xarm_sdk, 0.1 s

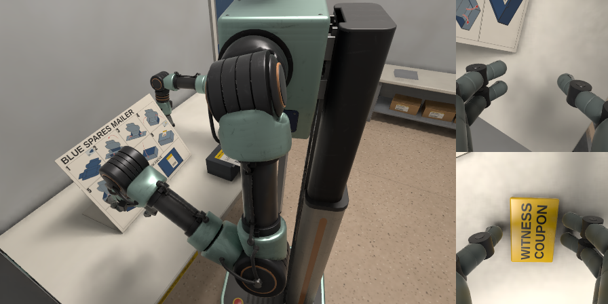R 569 -360 22, 11 11 -99, 86 -51 4, 61, tips 0 -40 146, 12 39 147, -12 38 147. L 385 208 183, 33 -26 -91, -94 0 -34, 52, tips 0 35 145, 12 -33 147, -12 -34 146. Base. Camera 11 595 750, 20 -74 -64, -98 -21 -6
right.set_servo_cartesian([568.6, -360.3, 22.2, 177.9, -8.3, 59.4])
right.set_gripper_position(411)
right.move_thumb(0.0, -39.8, 146.0)
right.move_index(11.5, 38.7, 146.6)
right.move_middle(-11.5, 37.9, 146.8)
left.set_servo_cartesian([384.7, 208.4, 182.6, -159.4, -14.1, -95.1])
left.set_gripper_position(348)
left.move_thumb(0.0, 35.2, 145.5)
left.move_index(11.5, -33.5, 146.6)
left.move_middle(-11.5, -33.6, 146.4)
base.move(0.0, 0.0, 0.0)

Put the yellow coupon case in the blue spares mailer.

right.set_servo_cartesian([568.3, -361.6, 21.6, 178.2, -1.6, 55.8])
right.set_gripper_position(409)
right.move_thumb(0.0, -40.2, 145.7)
right.move_middle(-11.5, 38.5, 146.8)
left.set_servo_cartesian([384.5, 208.2, 182.7, -159.3, -14.2, -95.1])
left.set_gripper_position(349)
left.move_thumb(0.0, 34.9, 145.4)
left.move_index(11.5, -33.8, 146.6)
left.move_middle(-11.5, -34.2, 146.3)
